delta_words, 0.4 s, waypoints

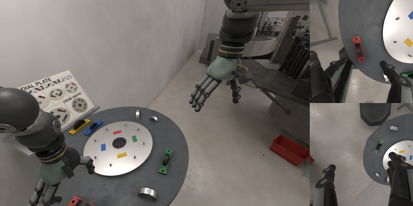R 202 242 382, 0 100 0, -98 0 -18, 126, tips 0 -75 145, 23 74 147, 0 74 147, -23 74 147. L -248 441 216, 0 100 0, 59 0 81, 86, tips 0 56 145, 23 -102 130, 0 -48 147, -23 -102 130. Base. Camera 584, 0 55 84, 100 0 0

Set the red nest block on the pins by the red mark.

R right 0 L down 57 near 11 ccw 15 close 29t500487500i500501501m500519500r500501501 B500500500
